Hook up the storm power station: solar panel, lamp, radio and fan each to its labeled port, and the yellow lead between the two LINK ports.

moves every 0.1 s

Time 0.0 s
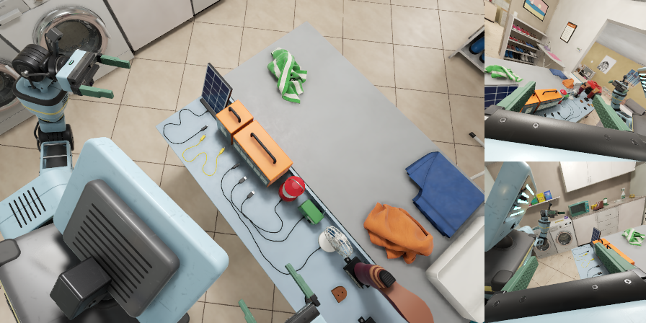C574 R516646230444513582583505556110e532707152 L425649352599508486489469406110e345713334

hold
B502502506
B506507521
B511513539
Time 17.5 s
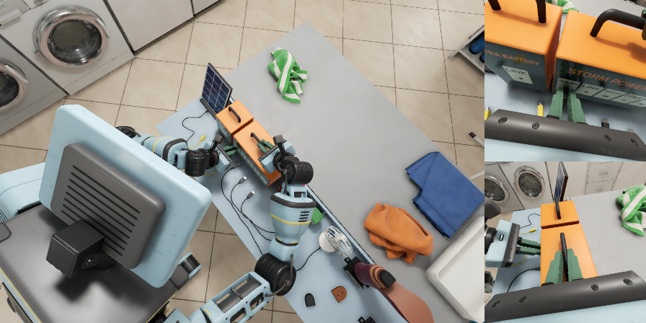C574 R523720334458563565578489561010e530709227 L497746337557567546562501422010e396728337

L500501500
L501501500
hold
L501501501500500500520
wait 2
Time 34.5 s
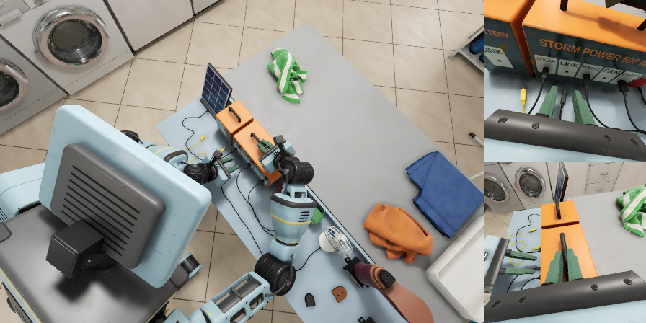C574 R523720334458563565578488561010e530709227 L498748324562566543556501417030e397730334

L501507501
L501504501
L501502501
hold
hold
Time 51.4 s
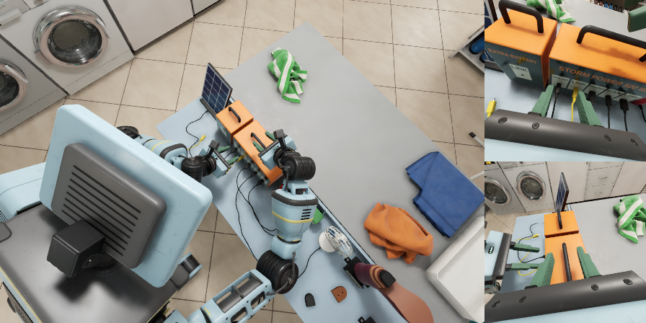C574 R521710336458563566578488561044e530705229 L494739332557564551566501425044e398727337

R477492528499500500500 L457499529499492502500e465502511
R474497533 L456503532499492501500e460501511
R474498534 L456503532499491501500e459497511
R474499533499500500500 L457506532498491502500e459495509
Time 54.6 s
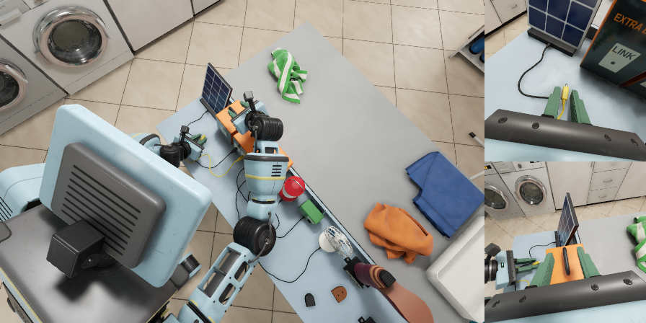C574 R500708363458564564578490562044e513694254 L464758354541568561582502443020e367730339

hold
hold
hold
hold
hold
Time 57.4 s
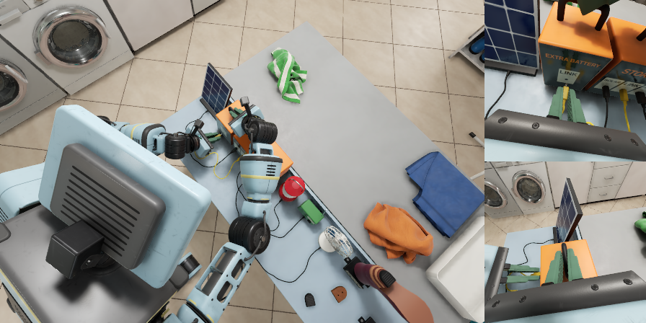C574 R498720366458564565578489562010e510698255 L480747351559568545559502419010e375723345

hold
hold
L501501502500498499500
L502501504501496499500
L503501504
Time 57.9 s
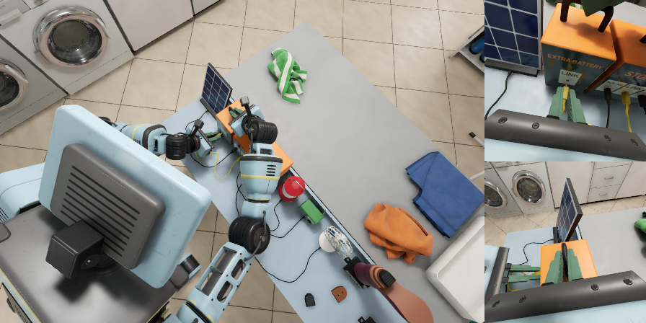C574 R498720366458564565578489562010e510698255 L481747352558567547562502421010e375724344

L503501503500499500500
L504500503
L505500503
L505501504
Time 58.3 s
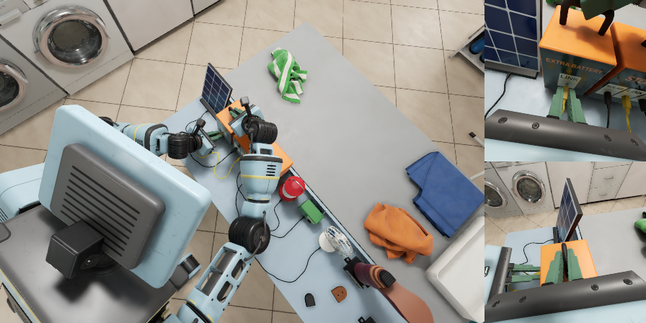C574 R498720366458564565578489562010e510698255 L482747352558567547562502422010e377724344

L505501505
L505501506
L506501506
L506501507
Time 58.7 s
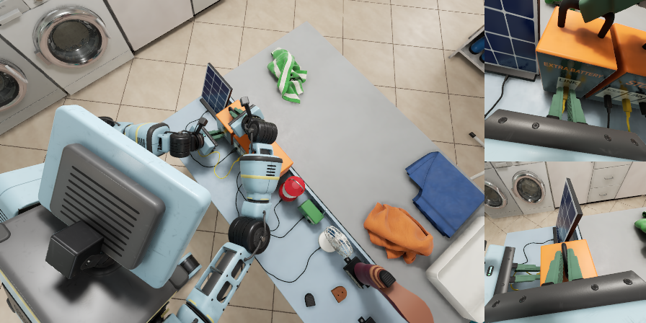C574 R498720366458564565578489561010e510698255 L484747353558567547562502421010e378723344

L506501507
L508501509
L510501510
hold
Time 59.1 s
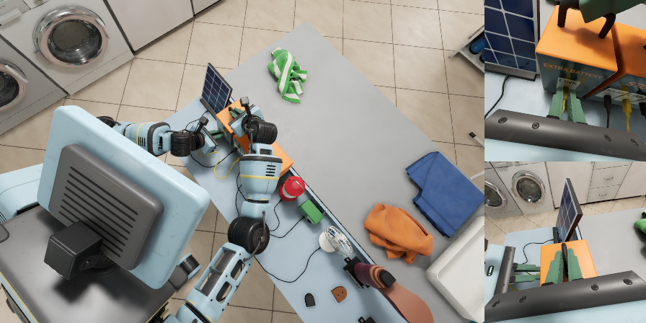C574 R498720366459564565578488561010e510698255 L484747354556569546562502422010e379723345

hold
L504501506
L499501502
L498501501
R501512500
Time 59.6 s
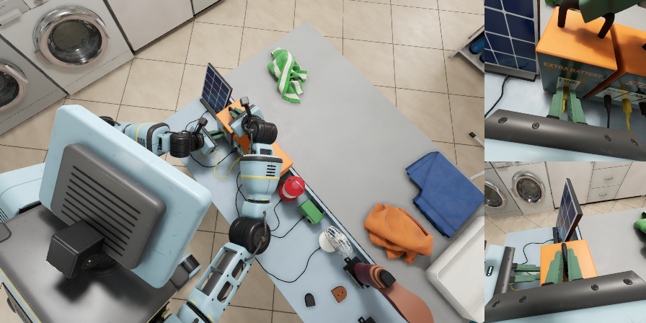C574 R498720366458564565578488561010e510699255 L484747353558567547562502421010e378723345

hold
hold
R501506500499500500500 L500501501
R500501500500500500500 L501501501500500500500
R500500500
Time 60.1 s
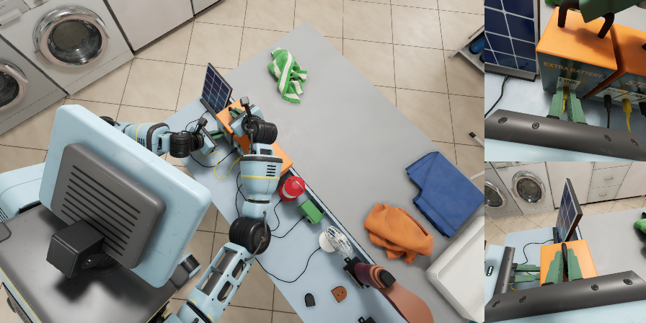C574 R498720366458564565578488561010e510699255 L484747353558566547562501421010e378724344

R500500500500500500526 L500501501500500500520
hold
hold
hold
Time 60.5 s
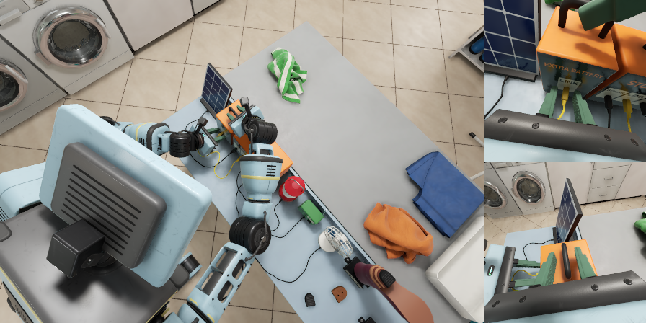C574 R498720366458564565578488561036e510699255 L484747354558566547562501421030e378723344

R500499500500500500504 L500499500
R501493499 L498493498
R501486498 L494486495500500500540
R501478496 L490478492
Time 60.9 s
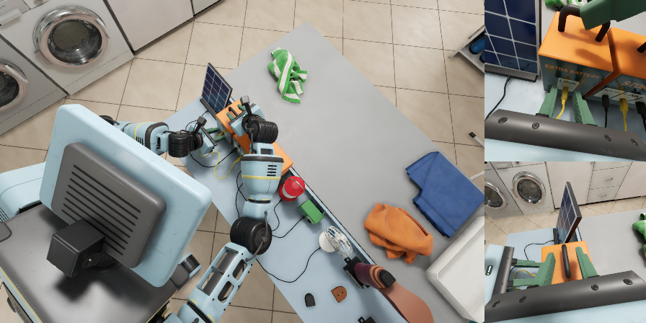C574 R498717365458564565578488561040e511698255 L483744353558566547562501421033e377723345

R500472494500500500530 L486473489
R495466493e506490500 L481470485
R489465493e504490501 L478471482
R487470495e502491501 L479475484
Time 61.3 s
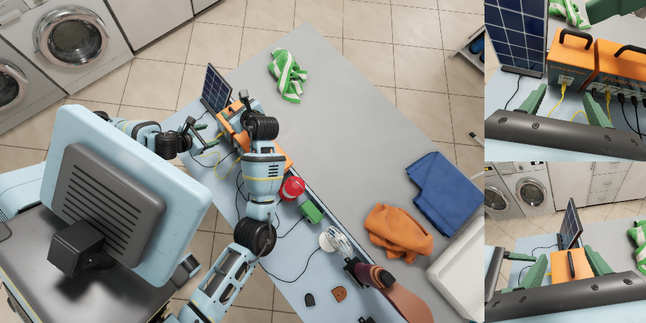C574 R496703363458564565578488561070e514694254 L475731347558566547562501421070e375719348

R489477496 L484480487
R492485497 L489486491
R495490498 L493492494
R497495499 L496497497
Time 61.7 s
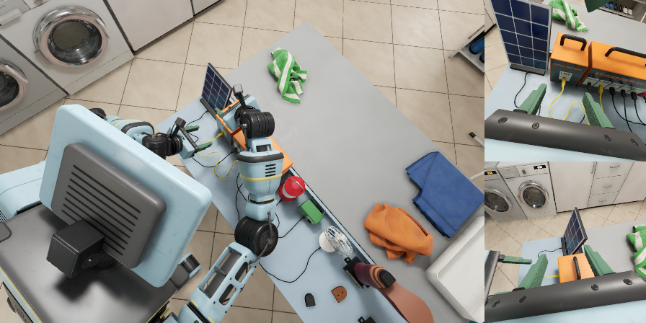C574 R492695361459564565578488561070e514691255 L469725342558566547562501421070e374717349

L499499499
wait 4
L500500499
hold
L500499499
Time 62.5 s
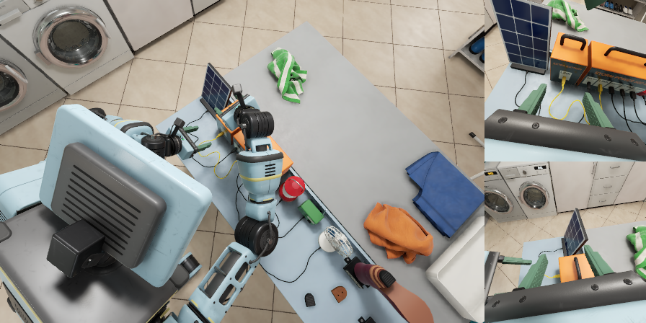C574 R492695361458564565578488561070e514691255 L469724342558566547562501422070e374717349

hold
hold
hold
hold
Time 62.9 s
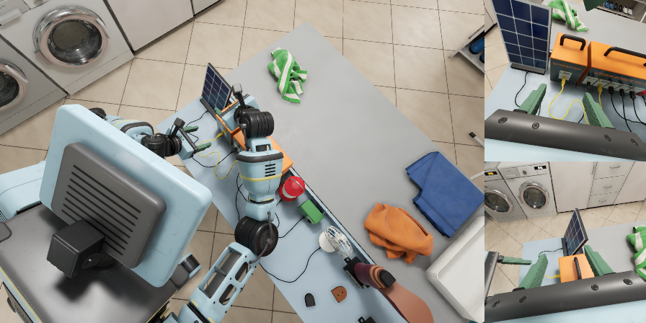C574 R492695361458564565578488561070e514691255 L469724342558566547562501421070e374717349

hold
hold
hold
hold
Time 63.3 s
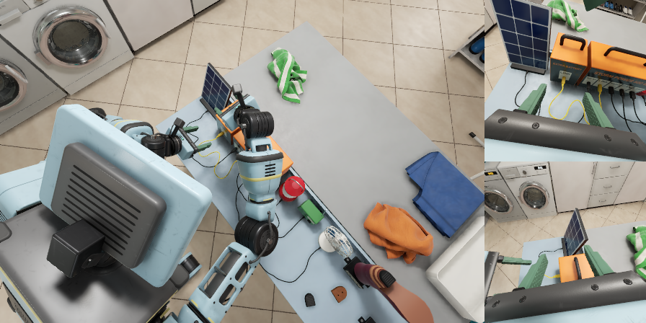C574 R492695361458564565578488561070e514691255 L469724342558566547562501421070e374717349

done
